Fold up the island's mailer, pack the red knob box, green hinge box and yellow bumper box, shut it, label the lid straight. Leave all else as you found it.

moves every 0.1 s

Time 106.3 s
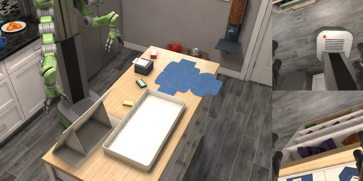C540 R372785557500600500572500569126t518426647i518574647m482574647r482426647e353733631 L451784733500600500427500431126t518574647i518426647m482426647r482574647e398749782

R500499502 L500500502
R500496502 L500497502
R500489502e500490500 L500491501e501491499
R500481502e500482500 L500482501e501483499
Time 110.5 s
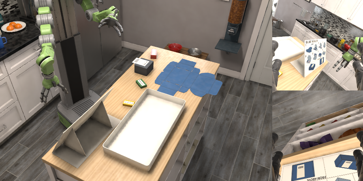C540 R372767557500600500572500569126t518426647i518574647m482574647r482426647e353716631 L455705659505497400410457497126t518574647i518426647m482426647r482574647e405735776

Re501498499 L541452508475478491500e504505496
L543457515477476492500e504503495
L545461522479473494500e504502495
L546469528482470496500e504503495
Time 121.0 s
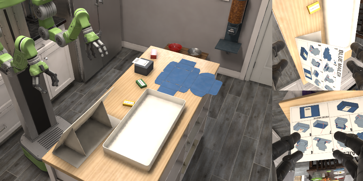C540 R378728526535591476561497579055t518464647i518535647m482535647r482465647e314726574 L436724598535586464568450446109t518563647i518438647m482438647r482563647e371724654

B516429512
B516429511
B516429511
B516428512
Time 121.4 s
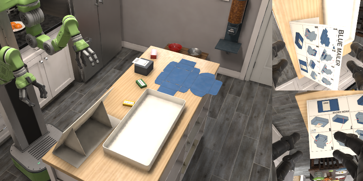C540 R369728501536591478559497581055t518464647i518535647m482535647r482465647e303726547 L425724575536587465569450448109t518563647i518438647m482438647r482563647e358724629

B516428512
B516428512
B516428511
B516428511
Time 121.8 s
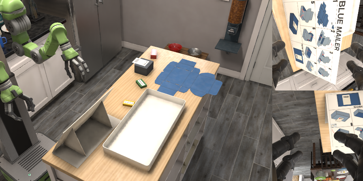C540 R361728477536591479556497583055t518464647i518535647m482535647r482465647e293726520 L414724552537586466571450451109t518563647i518438647m482438647r482563647e345724604

B516429511
B516431511
B515431511
B515432511
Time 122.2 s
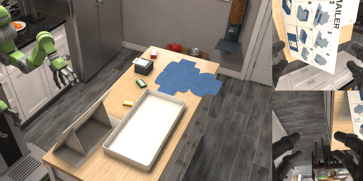C540 R353728452537591480553497585055t518464647i518535647m482535647r482465647e285726493 L404724529538587467573450453109t518563647i518438647m482438647r482563647e334724579

B515433511
B515436510
B514436510
B514438510
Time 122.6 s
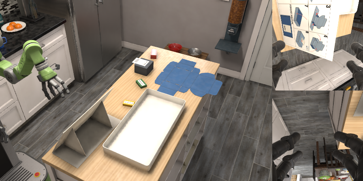C540 R347728428538591481551497586055t518464647i518535647m482535647r482465647e277726467 L395724507539586468574450455109t518563647i518438647m482438647r482563647e324724554

B513441510
B513442509
B512444509
B512447509
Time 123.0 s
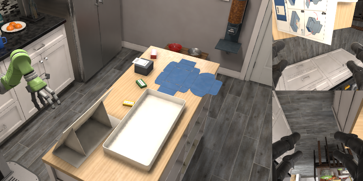C540 R342728407538591482548497588055t518464647i518535647m482535647r482465647e271726444 L388724487540587470575450457109t518563647i518438647m482438647r482563647e315724533

B511450508
B511451508
B510454507
B510457507
